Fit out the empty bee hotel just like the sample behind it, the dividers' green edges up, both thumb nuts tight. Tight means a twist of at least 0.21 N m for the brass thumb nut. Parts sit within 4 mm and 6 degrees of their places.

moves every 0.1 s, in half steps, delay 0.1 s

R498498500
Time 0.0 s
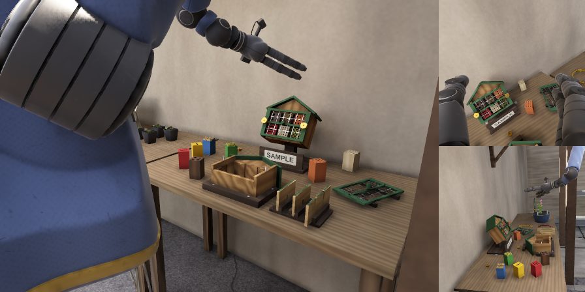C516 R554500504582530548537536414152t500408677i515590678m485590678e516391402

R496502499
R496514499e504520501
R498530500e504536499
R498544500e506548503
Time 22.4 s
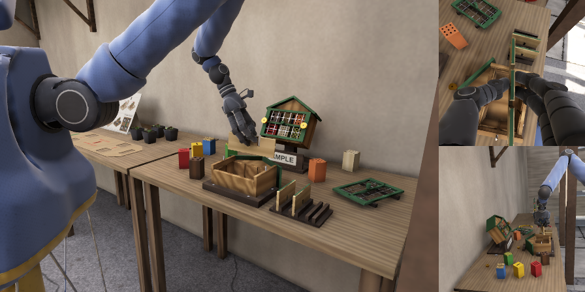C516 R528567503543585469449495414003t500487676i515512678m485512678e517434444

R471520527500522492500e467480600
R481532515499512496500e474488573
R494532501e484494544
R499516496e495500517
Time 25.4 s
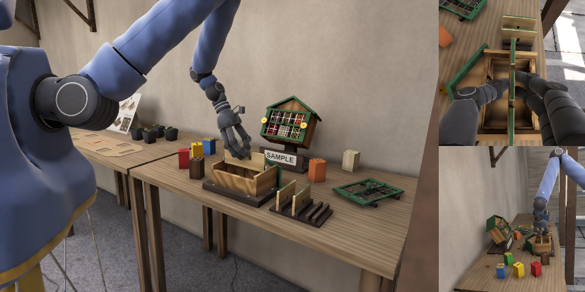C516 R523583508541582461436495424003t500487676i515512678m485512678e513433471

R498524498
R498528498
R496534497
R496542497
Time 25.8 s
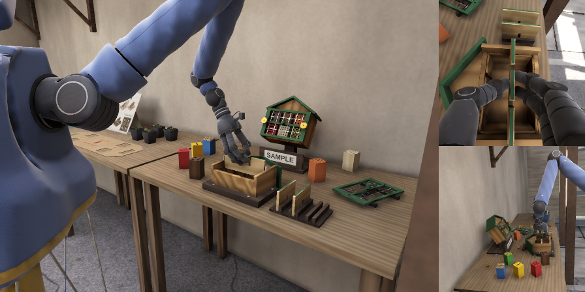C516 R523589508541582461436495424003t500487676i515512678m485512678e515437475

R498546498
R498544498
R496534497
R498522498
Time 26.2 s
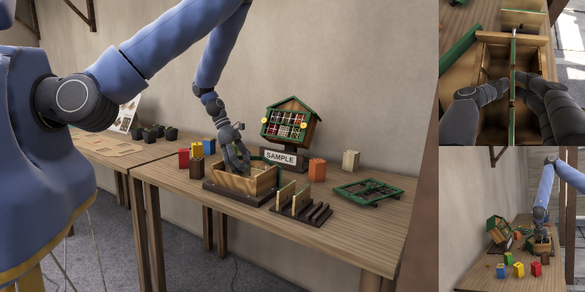C516 R523599508541582460435495424003t500487676i515512678m485512678e518444481

R498510500
Rt500512495i500489495m500489495
hold
hold
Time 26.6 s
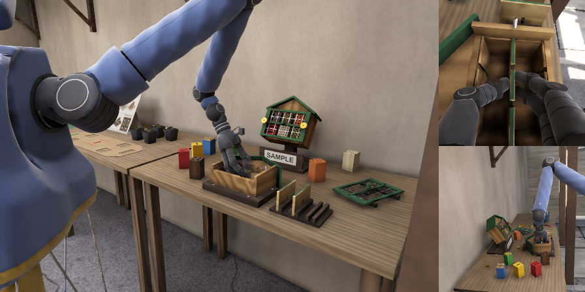C516 R523603508541582461436495424003t500486676i515512678m485512678e519446483

R496498497t500506498i500494498m500495498
R498500498t500501500i500500501m500500501
R498500498t500499500i500502500m500502500
Rt500497500i500503500m500503500
Rt500496499i500504499m500503499
R498494500t500495500i500505500m500505500
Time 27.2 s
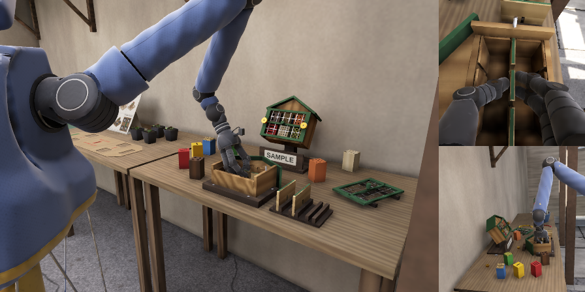C516 R523603508541582461436495424007t500484677i515514678m485514678e519447483

R496470499t500497500i500504500
R498440498m500503500e484464466
R501418494500496502500t500499500e480450443
R508410491499492506500t500498500i500502500m500502500e479446429
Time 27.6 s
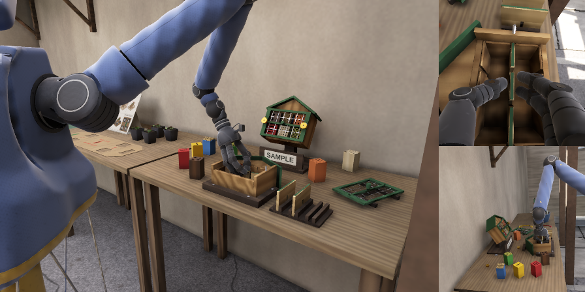C516 R523597508541583461436496424015t500480676i515518678m485518678e518442479

R520426481498484512500e478448421
R531446473497476518500i500501500m500501500e490464411
R536466470496472522500e507488406
R536482470496472522500e516506412
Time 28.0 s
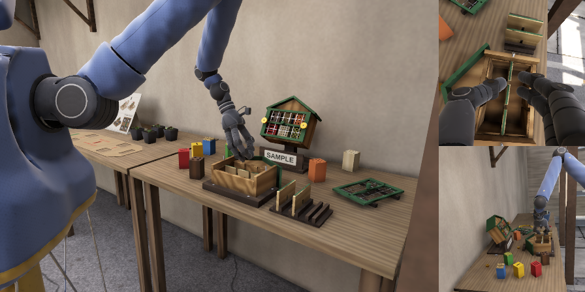C516 R527582504538586465446489417019t500479676i515520678m485520678e513431460

R534494470496470520500
R534496470497470518500
R534496470499470518500
R534496470499468518500
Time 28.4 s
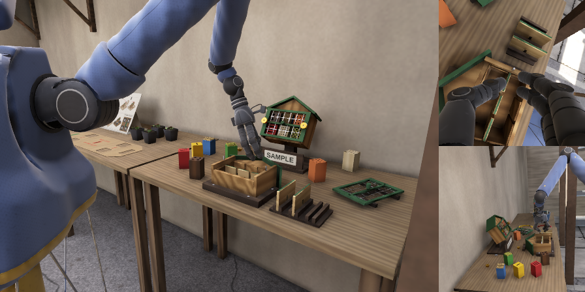C516 R536580497530591471471479407019t500478676i515520678m485520678e516432437

R536496468499468516500
R536496468499468516500
R534498470501468516500
R534498470501468516500
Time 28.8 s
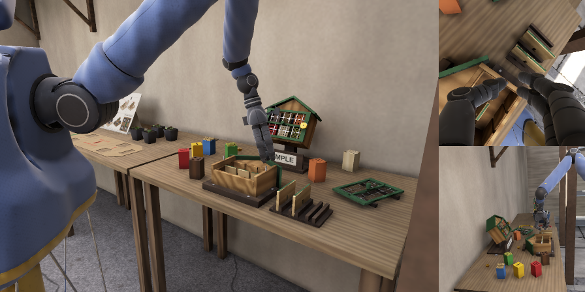C516 R543580492525594476494477403019t500478676i515520678m485520678e516433425

R534498468501468514500
R536498470503468515500
R536500468503466515500
R536500468504466513500
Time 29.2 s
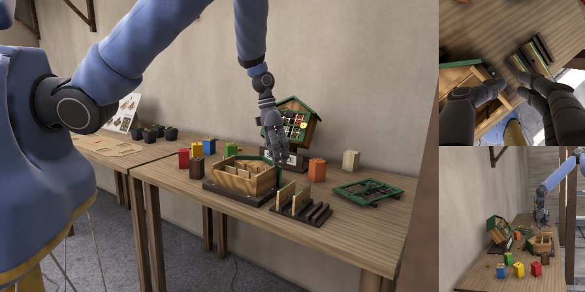C516 R551581485518597483520479404019t500478676i515520678m485520678e514434412

R534500470504468513500
R536500470506468513500
R534500470506466513500
R534500468506466511500
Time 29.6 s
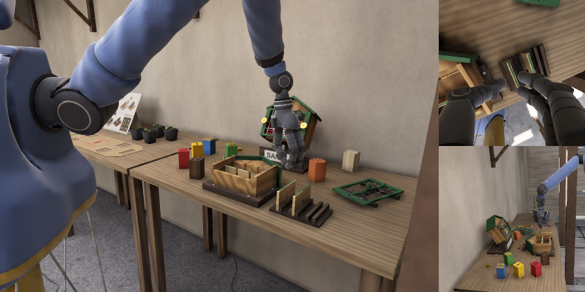C516 R559582479511599489546486412019t500478676i515520678m485520678e512435403

R534502468506466509500
R534504470506466509500
R534510470506468509500
R531522473506472509500
